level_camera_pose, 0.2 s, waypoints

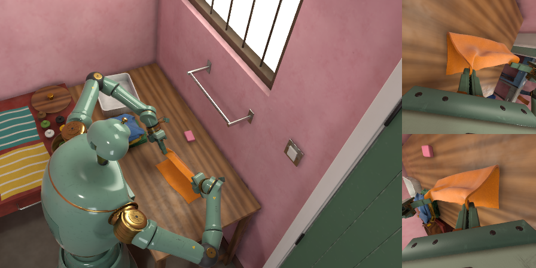R 152 1563 971, -32 78 53, 55 61 -57, 3. L 0 1567 1152, 44 79 -43, 44 -60 -67, 3. Base. Camera 1672, 9 77 63, 99 -12 0
R538891493468578553555561443003 L500892538544579457544440433003 B500500500

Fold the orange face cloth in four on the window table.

R542890495468579553555561443000 L504891540544579457544440433000
